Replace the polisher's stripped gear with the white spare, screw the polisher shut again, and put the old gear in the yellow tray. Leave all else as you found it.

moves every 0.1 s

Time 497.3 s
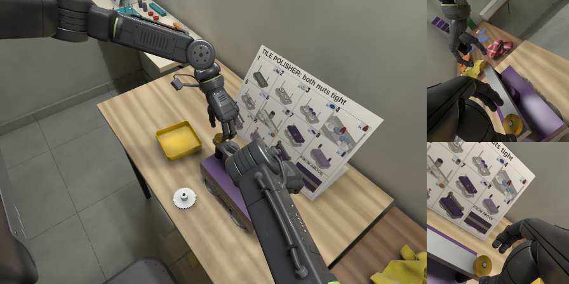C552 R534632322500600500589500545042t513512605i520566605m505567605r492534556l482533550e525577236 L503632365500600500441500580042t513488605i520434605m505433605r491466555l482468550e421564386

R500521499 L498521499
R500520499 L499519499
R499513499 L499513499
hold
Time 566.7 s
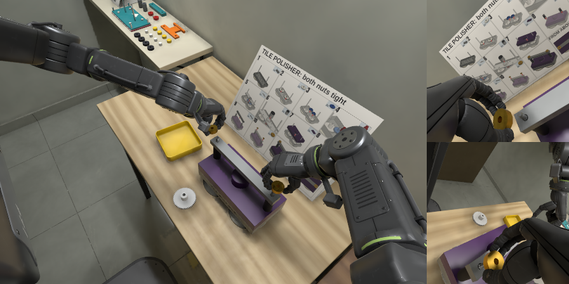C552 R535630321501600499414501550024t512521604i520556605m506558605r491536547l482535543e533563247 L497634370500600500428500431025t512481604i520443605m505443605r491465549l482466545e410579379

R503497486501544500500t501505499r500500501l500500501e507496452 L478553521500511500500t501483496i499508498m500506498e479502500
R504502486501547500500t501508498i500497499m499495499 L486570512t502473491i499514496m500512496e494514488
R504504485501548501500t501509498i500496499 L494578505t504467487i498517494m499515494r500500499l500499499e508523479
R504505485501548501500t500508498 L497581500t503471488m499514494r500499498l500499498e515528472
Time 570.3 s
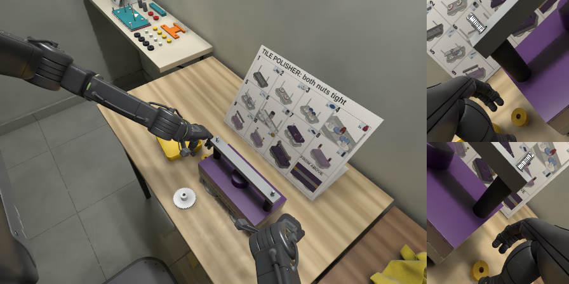C552 R540664307500600500569500572043t513511605i520567605m505567605r492535552l482533548e516586223 L487663375500600501419501442043t512488605i520433605m505433605r492466551l481467547e402584375

R492420509500501500500r500499503l500499502 L437432502499519500500l501500501e434439537
R489422515 L439436501499518500500r500500502l500500501e439436530
R484428523499502500500l500500501 L446444501499516501500r500500502l500500501
R476447537499504500500r500500501e509498533 L462462499499511501500l500500501
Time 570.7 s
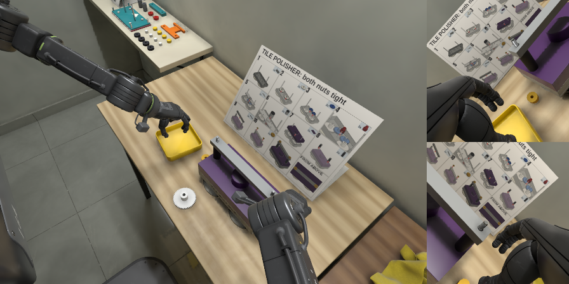C552 R537640311500600500570500571043t513511605i520567605m505567605r492534555l482532550e522579220 L469643376501600501409501458043t512488605i520433605m505433605r492466554l482467548e382565386

R468467552499506500500e499509553 L479479499r500500502l500500501
R461486562500507500500e489517567 Ll500500501
R459497566500507500500e480519572 L497497500
R461502562500507500500e476517568 Ll501500501
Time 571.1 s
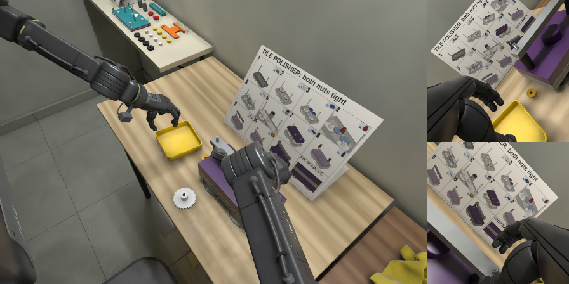C552 R527632329500600499575500566043t513511605i520567605m505567605r492534555l482533550e520583238 L464638376500600500407500463043t512488605i520433605m505433605r492466556l482467549e377559387

R465503553500506500500e476512560
R476502535
R486501518
R495500506501501499500
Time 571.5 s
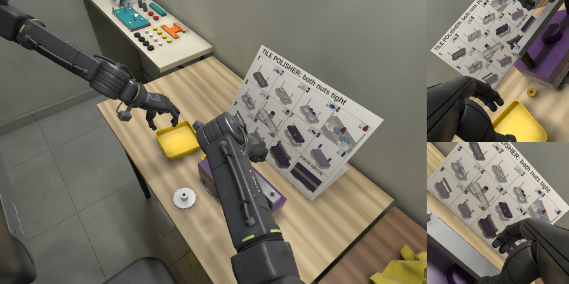C552 R518633343500600499578501562043t513511605i520567605m505567605r492534555l482533550e514586253 L463638376500600500407500463043t512488605i520433605m505433605r492466556l482467550e377559387

hold
L500499498
hold
R499501499
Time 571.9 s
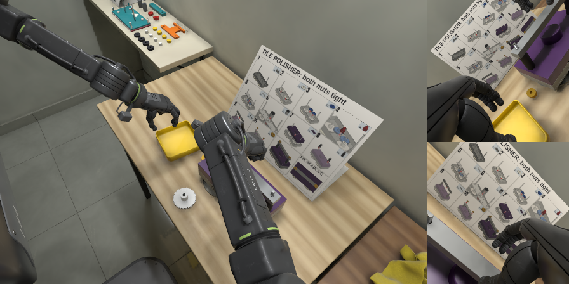C552 R518634344500600500579500562043t513511605i520567605m505567605r492534555l482533550e514586254 L463638376500600500407500463043t512488605i520433605m505433605r492466556l482467550e377559387

R499511498
R499521498
R499525498501500501500
R499523498
